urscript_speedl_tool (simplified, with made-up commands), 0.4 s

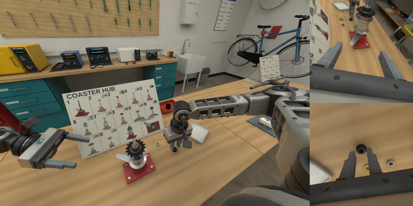R 96 440 291, 0 100 0, -93 0 -37, 24. L -257 334 200, 93 37 5, 6 0 -100, 79. Base. Camera 475, 0 56 83, 100 0 0

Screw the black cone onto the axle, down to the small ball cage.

right: speedl(in_tool([0.000, -0.001, 0.037, 0.00, 0.00, 0.00]), a=5)
right: rq_move(199)
left: speedl(in_tool([0.000, 0.000, 0.000, 0.00, 0.00, 0.00]), a=5)
left: rq_move(71)
set_base([0.000, 0.000, 0.000])
